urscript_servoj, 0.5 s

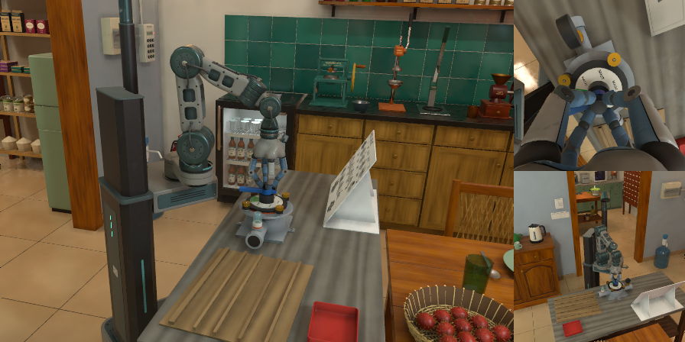R joints 101 -63 -12 136 0 56 78, 213 -313 168, 0 -1 -100, -45 -89 1, 23, tips 0 -21 156, 20 0 156, 0 21 156, -22 0 156. Torso joints 581. Base. Camera -636 -1403 705, 56 76 -34, 81 -58 3
servoj([1.7696, -1.0953, -0.2115, 2.3659, 0.0078, 0.9851, 1.3577])
rq_move(219)
set_thumb([0.000, -0.021, 0.156])
set_index([0.020, 0.000, 0.156])
set_middle([0.000, 0.021, 0.156])
set_ring([-0.022, 0.000, 0.156])
set_torso([0.581])
set_base([0.000, 0.000, 0.0000])

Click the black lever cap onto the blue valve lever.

servoj([1.7654, -1.0947, -0.2266, 2.3576, 0.0121, 1.0114, 1.3590])
rq_move(242)
set_thumb([0.000, 0.000, 0.144])
set_index([-0.012, 0.000, 0.134])
set_middle([0.000, -0.012, 0.135])
set_ring([0.011, 0.000, 0.135])
set_base([0.000, 0.000, 0.0003])
